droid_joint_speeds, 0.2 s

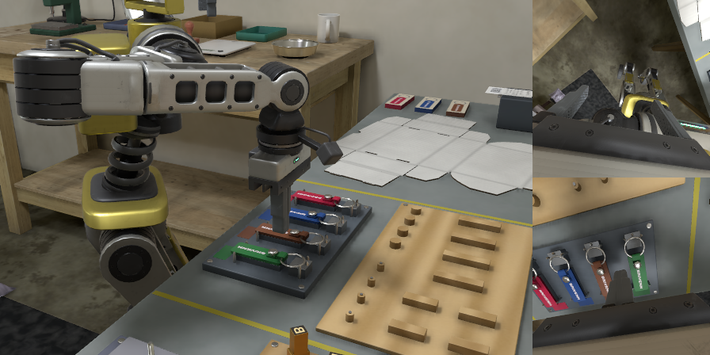R joints 74 129 -76 140 -82 84 -126, 170 -428 60, 0 0 -100, -68 -74 0, 0. L joints 14 130 43 127 -22 100 -124, 180 214 303, 0 0 -100, 0 -100 0, 110. Torso joints 422. Base. Camera -52 -1162 457, 24 89 -39, 96 -26 0

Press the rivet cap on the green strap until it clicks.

[0.02, 0.35, -0.27, -0.12, -0.09, -0.16, -0.49, 1.00, 0.00, 0.00, 0.00, 0.00, 0.00, 0.00, 0.00, 0.00, 0.001, 0.000, 0.000, 0.00]
